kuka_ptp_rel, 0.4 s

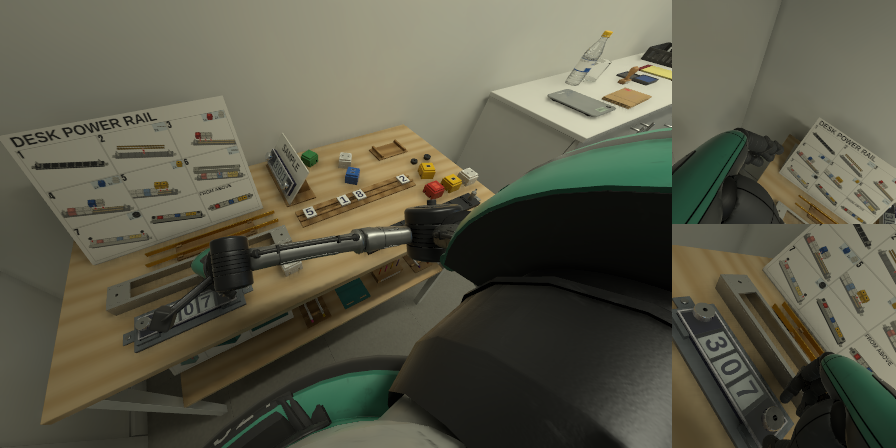R joints 40 29 -70 117 14 -80 58, 395 19 46, 1 0 -100, 95 30 1, 22, tips 15 21 124, 15 73 125, 7 43 74, -10 40 66, -22 39 59. L joints 73 112 -36 123 116 -63 81, 382 328 486, 34 -75 -57, -79 -55 25, 96, tips 15 12 123, 21 -106 124, 4 -106 125, -13 -107 122, -28 -104 102. Torso joints 336. Base. Head -34 49. Camera 83 -44 537, 51 -37 -78, -57 -82 2

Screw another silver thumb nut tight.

R: PTP_REL {A1 0.28, A2 -0.03, A3 0.44, A4 0.57, A5 0.49, A6 -0.77, A7 -0.22}
R: GRIP(22.2)
R: SET_thumb({thumb_x -0.2, thumb_y -1.0, thumb_z 0.0})
